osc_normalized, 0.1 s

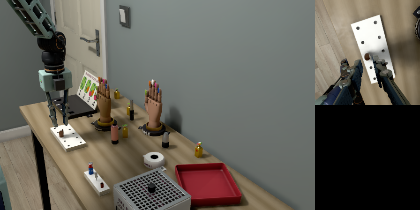R 338 381 85, 0 -1 -100, 100 -3 0, 24. Base. Camera 65 -604 575, 53 75 -40, 82 -57 3

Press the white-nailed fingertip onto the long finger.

[-0.004, 0.003, -0.005, 0.000, 0.000, 0.000, 0.65, 0.000, 0.000, 0.000]
